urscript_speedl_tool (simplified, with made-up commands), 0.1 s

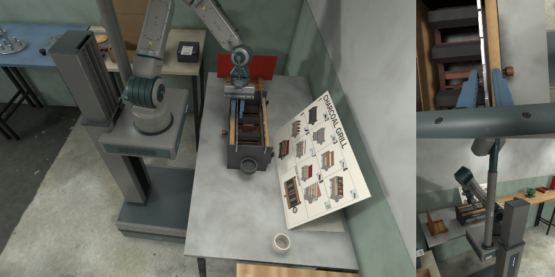R 112 698 697, -2 93 -38, -100 1 8, 18. Base. Camera 857, 0 77 64, 100 0 0

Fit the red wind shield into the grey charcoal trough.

speedl(in_tool([0.046, 0.000, -0.112, 0.00, 0.00, 0.00]), a=5)
rq_move(214)
set_base([0.000, 0.000, 0.00])
